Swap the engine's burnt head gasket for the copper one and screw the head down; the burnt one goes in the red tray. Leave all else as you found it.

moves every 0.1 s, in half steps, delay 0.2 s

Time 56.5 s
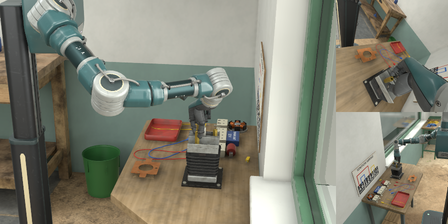C521 R522660628500600500465500594010t515529624i515565625m507543570r490540563l479539556e459610579

Rt500504500i500496500m499501503r500500502l500501502
R498500502500498500500
R499498504500496500500i501496500m500501502l500500501
R499498506500496500500t500503500i501496500
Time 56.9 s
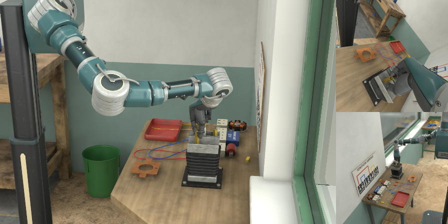C521 R522661628500600500465500594007t515531624i515563625m506543573r490540566l479539559e459610579

R499498504500494500500t500503500i500501500
R498500502500494500500t500504499i500495499m500500499r500500499
R498500502500480500500t501510496i502489496m500500497r500500497l500500498
R496500503500460500500t501514495i502484494l501500497
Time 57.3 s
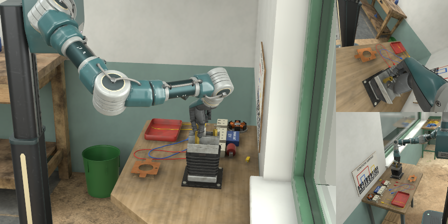C521 R523661629500600500461500592004t515534624i516561625m506544574r490540566l479539559e460609580

R499498504500446500500m500500497r500500497
R498498502500444500500t501515495i503485494m500500497r500500497l501501497
R496496503500458500500i503485495m500500497
R496492501498478500500t498514495m500500497r500500497l500500498
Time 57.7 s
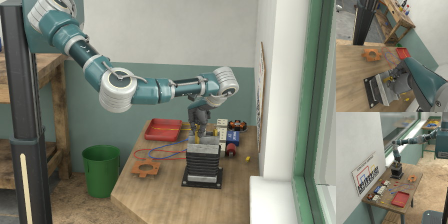C521 R523661629500600501437499577001t517535624i516559625m506544571r491540563l479539557e466608586

R496490501t496514495m500500497r499500497l500500498
hold
Ri502484494m500500497r500501498l500501498
hold
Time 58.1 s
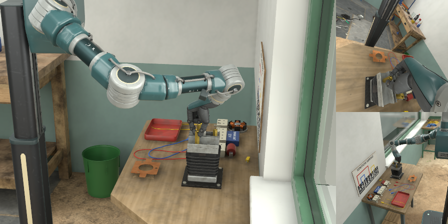C521 R523660629499600500426500567002t518535624i516559625m506544567r490540559l479540554e468607587

Rt501514496m500500497r500501498
R499492504500502500500t503514496m500501498r499501499l500501499
R496480503500504500500
R481464493500518498500
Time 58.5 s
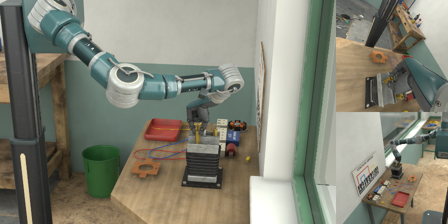C521 R522659629500600500426500568001t513535624i516559625m506544564r490541557l479541552e468607587

R455456481500542498500t504515494r500501499e443492430
R430474466500566500500
R417512458502586500500
R420550464502598500500
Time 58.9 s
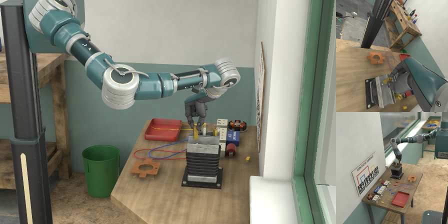C521 R515652625500600500447501585002t515535624i516559625m506545563r490542556l478541551e457606575

R435572472500602502500
R453586481500602502500
R466596487500602500500e405480462
R474604490500600498500
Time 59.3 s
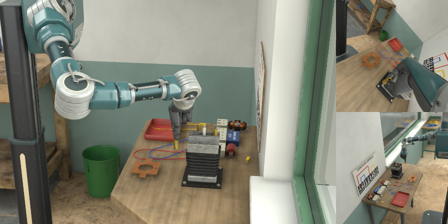C521 R501666618499600500515500599002t515535623i516559625m506545563r490542556l478541551e429604560

R483610493500594498500
R487600496502576498500
R492578501502550498500
R496556501500528498500
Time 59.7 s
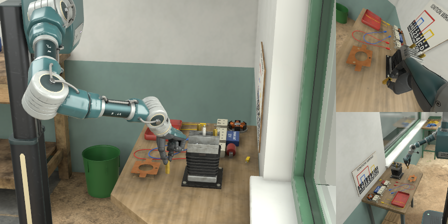C521 R498685616499600500567501574002t515535623i516559625m506545563r490542556l478541551e418607558

R498538502
R498522502
R498510502
hold
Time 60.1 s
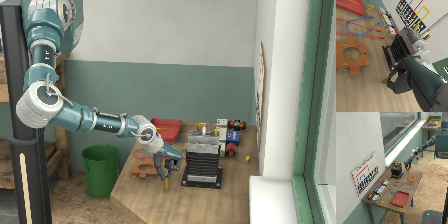C521 R497695616500600501579499561002t515535623i516558625m506545563r490542556l478541551e416612561

hold
R496506503t501507498i501493498
R496504503t500501500i500500501
R496502503t500499500i500501500
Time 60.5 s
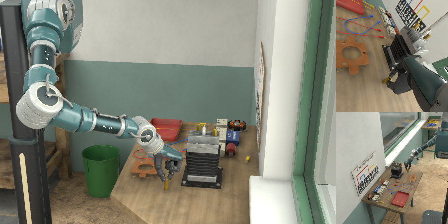C521 R498695616500600501579499561002t515535623i516558625m506545563r490542556l478541551e416612561

R496500503t500499500i500501500
R496486503t500498500i500502499
R497466505499504496500t500498500
R499436506498520484500t500494500i499506500m500498503r500500503l500499502e455498497
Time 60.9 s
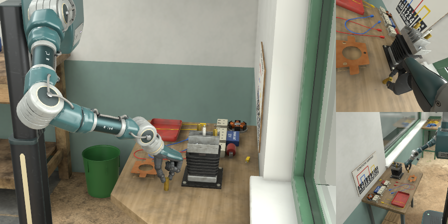C521 R497695616500600500579500561005t515533624i516560625m506545563r490542556l478541551e416612561

R503414510497538470500i499506500m500499504r500499504l500498505e421520512
R510404515502554459500m500499508r500497504e398560546
R519406517507562452500i500502500r500499505e387600592
R527410518513572453500t500499501m500501504r500500504l501500502e401620633
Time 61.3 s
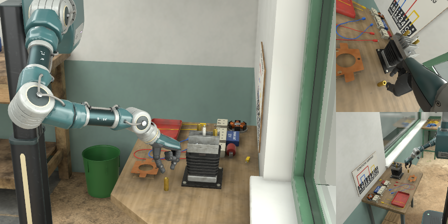C521 R499681617514599498588489546013t515527624i515566625m506544566r490541559l478540555e402616564

R540410520524582458500m500500502r500501503e447612644
R557410526535590466500m500500502r500500502l500500502e511606652
R572414533542592483500r500500502l500500502e577604674
R583426540545592505500m500500502e648586686
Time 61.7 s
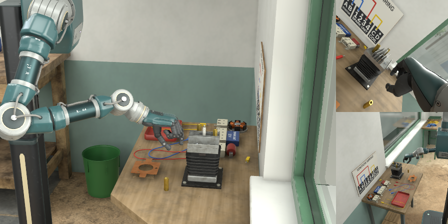C521 R508660622543590496589457485015t514526625i515568625m507543572r490541564l479539558e391639592

R592440546543588528500r500500501e705546689
R595462552535580541500e727496659
R591494555524570549500e711456611
R582522548514562549500e681434561
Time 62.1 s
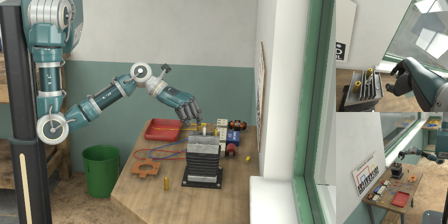C521 R523648628532595498568475431015t514526625i515568625m507543574r490541566l478539559e427650628

R554540532508546537500e620444520
R523550517504530524500e561466501
R501550504502516510500
R498538502
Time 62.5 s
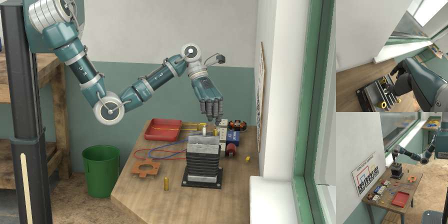C521 R537654636503600500539499408015t514526625i515568625m507543574r490540566l478539559e453639635

R499522504500500500500
hold
hold
hold
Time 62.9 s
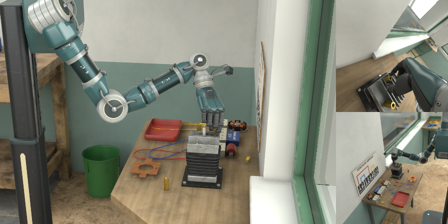C521 R537661636500600500535500406015t514526625i515568625m507543574r490540566l478539559e452640635

hold
hold
R498498502500498500500t501506500i500496500
Ri501490501
R498498500500496500500t501506499i501491500
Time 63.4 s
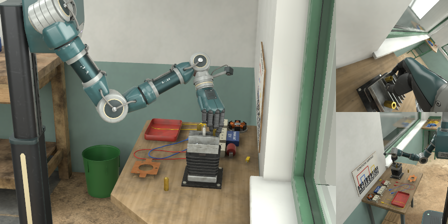C521 R537661636500600500536500407013t515527625i515567625m507543574r490540566l478539559e452640635

R498498500500496498500t500505500
R498500502500494498500t500504500i500498499
R497498505500490500500
R496498503498470500500t500504498i501492498m500500499
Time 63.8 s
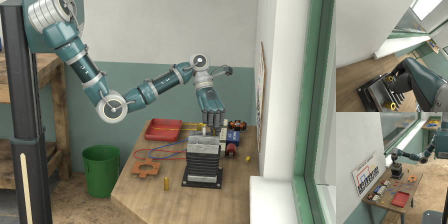C521 R537661636500600500538500408004t515533625i516560626m507543574r490540566l478539559e452640634

R498498502498446500500t501510496i503485495m500500497r500500497l501500498
R500498500500414500500t501514495i503480493e463514421
R500498502502390500500t501514495i503482493m500500497r500500497l501500497
R500498502500376498500t502515495i503482493m500500497r500500497
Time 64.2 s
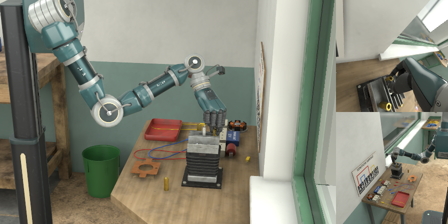C521 R537661636499600500569500427002t515535624i516559625m507543572r490540564l479539558e447642625

R500498502500374498500m500500497l501500498
R500498502502374500500m500500497r500500497l500500498
R500498502502374500500m500500497l500500498
R498498502502376500500m500500497r500501497l500500498
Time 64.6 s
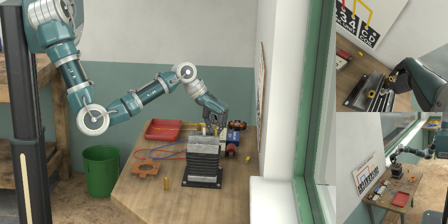C521 R537662636500600499600501507002t515534624i517558625m507544568r490540561l479539555e441639603

R498498502502380500500
R500498502502380502500m500500497r500501498l500501498
R498500502502376502500e578448504
R498500502502374500500
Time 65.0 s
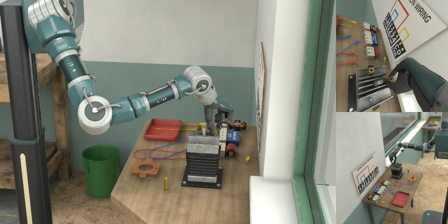C521 R538662636500600499560501580002t516534624i517558625m507544565r490541558l479540553e449628590

R498500502502376500500m500501499r499501499l500501499
R498500500500392500500
R498498500500414500500
R498498500500450500500
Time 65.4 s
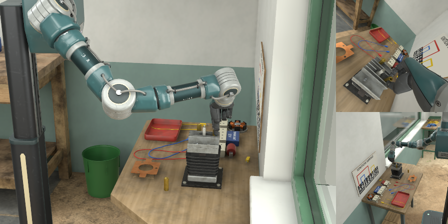C521 R538662636500600501473500596002t516535624i517558625m507545563r490542556l478541551e467617597

R498500500500480500500
R498500500498496500500
hold
R498500500498502500500t500512496i501486495r500501499
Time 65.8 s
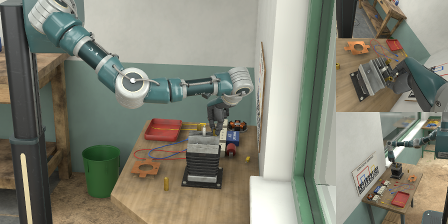C521 R538661636500600501458499591002t516535624i517558625m507545563r490542556l478541551e472613600

R498500500498508500500t500505499i500495499r500501500
R498500500498520500500t500499500i501500500r500499500
R498500500498556500500i501501500r500499500
R498502500498596500500t501498500i501501500
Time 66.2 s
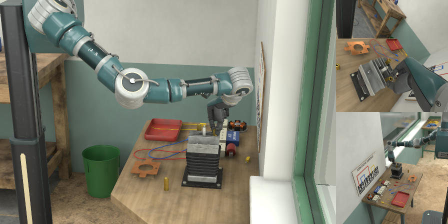C521 R538661636500600500463499593003t515534624i516560626m507545563r490542556l478541551e471614599

R496500499500618500500t501498500i500502500
R496496501500624498500t501497500i500502499
R498496502498622500500t500498500i499501499
R499496506496620503500t500499500e439544501
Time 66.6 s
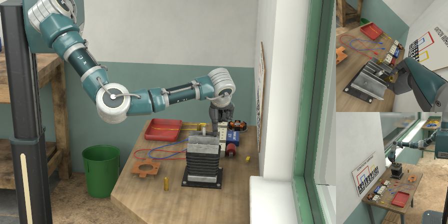C521 R537662635499600499537501593008t516531624i517563626m507545563r490542556l478541551e454624590

R501498506495618505500
R501498506495618507500i500501500m500500502r500500503l500499502
R501498504497620507500t499499500m500499507r500499504l501498505
R498498502497622507500i499501500m500500505r500499507l500499504
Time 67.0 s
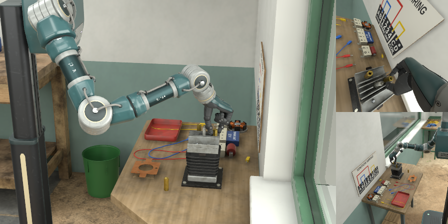C521 R537661636495600499593505535009t516530624i516563625m507545563r490542557l478541551e445633594

R496498501498624502500i499500500m500500503
R494500503495626495500m500498504r500500504l500500502
R493502505493626493500m499498504r500500502e532508590
R493500507491624495500r500500502e548490588
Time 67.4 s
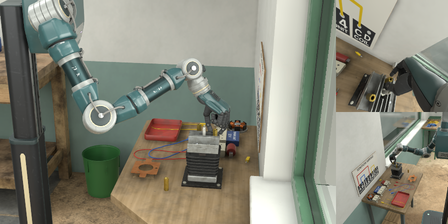C521 R537661636495600504587506451010t516530624i515565625m507543569r490541564l478540556e447639611

R497498505491606497500m500501502l501500502e551482581
R497498505494582499500
R495498505496550501500
R494498503m500501501l500500501
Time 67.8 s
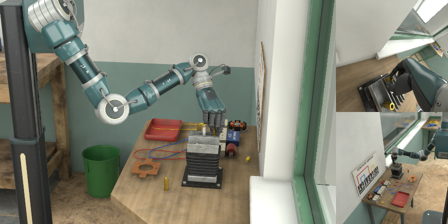C521 R537661636500600501531501405009t516530624i515564625m507543573r490541566l479540558e456637627

hold
hold
Ri500499500
R500500502500498500500t499504500i500495500
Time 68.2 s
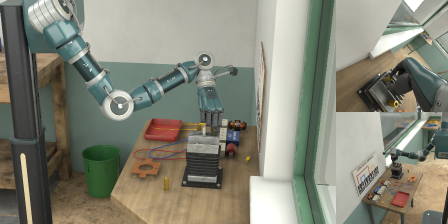C521 R537661636500600500522500403010t516530624i515564625m507544574r490541566l478539559e457637630

R498500502500494500500
R498500500500488500500t500504500i501495500
R498498500500470500500t500504500i500499500
R498498502500446500500t501503499i501495498
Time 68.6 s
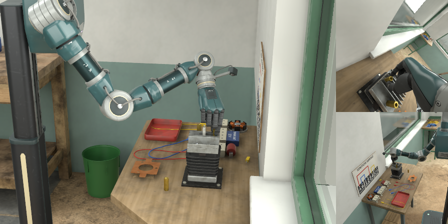C521 R537661636500600500529500404004t515533624i516560626m507544574r490541566l478539559e456637629

R498498500498414500500t501509497i502489496m500500497r500500498l501500498
R500498500500390498500t501515495i503483494r500500497e453506394
R500498500500378498500t501515495m500500497l501500497
R500496502500374498500t501516494m500500497r500500497
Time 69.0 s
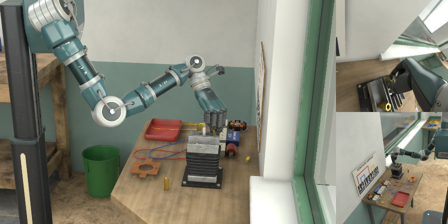C521 R537661636500600500580500440002t516534624i516558625m507544571r490540564l479540557e449639614

R501498504500374500500m500500497r500500497l500500498
R500498502502374500500m500500497l500500498
R500498502502380500500i502484494m500500497r500500497l500500498
R500498502502388500500
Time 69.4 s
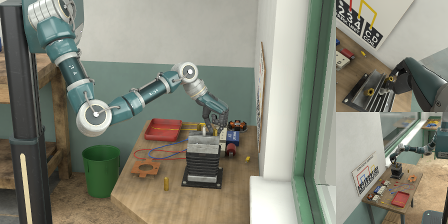C521 R537662636499600499599501514002t516535624i516558625m507544568r490540561l479540555e444633592

R500498502502390500500t501515495m500500497r500501497l500501498
R499498504502390500500e554436471
R498498502502388500500e571432489
R500498500502386502500i503485494m500501498r500501498l500501499
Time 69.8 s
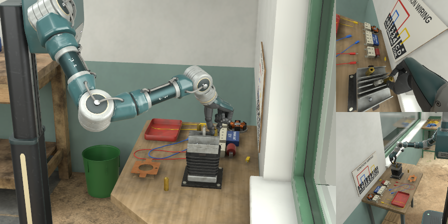C521 R537662636500600499552501586002t515534624i516558625m507544565r490541558l478541552e451621583

R500500502502382500500
R498500502502382500500
R498498502500400500500t500515495r499502499
R498498502500442502500
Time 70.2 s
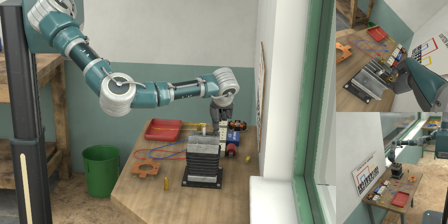C521 R538662636501600501482500598002t516535624i517558625m507545563r490542556l478541551e467611591

hold
R496498503498498500500
hold
R498500502
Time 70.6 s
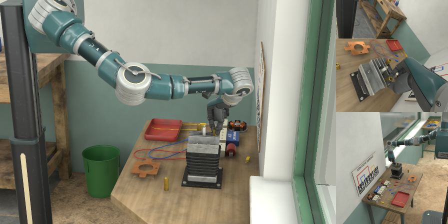C521 R538661636500600501458499591002t516535624i517558625m507545563r490543556l478542551e473608596

R498500502500502500500t500509497i501490497
R498500500500510500500t500501500i500498500
R498500500498532500500t500499500i500501500
R498500500498572500500t500498500i500501500
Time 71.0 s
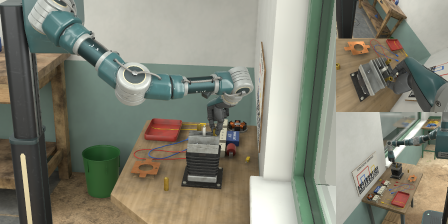C521 R538661636500600501461499592003t516534624i517559626m507545563r490543556l478542551e472609595

R498500500498604500500t500498500i500502500e423532431
R496498499500618500500t500498500
R496496503500618498500i500501499e418538456
R497496505498614500500e429550487
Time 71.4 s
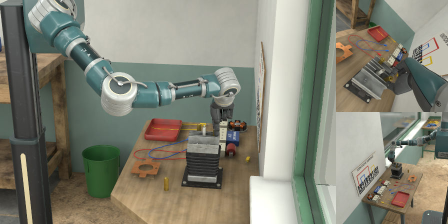C521 R538662635499600499523501597007t515532624i516562626m507545563r490543556l478542551e459614584

R499498506498610502500
R501498504497608505500m500500501r500499501l500500501
R500498502495606507500t500499500i499501500m500499505r500498504
R498498502495610507500m500500506r500499503l501498505e500544555
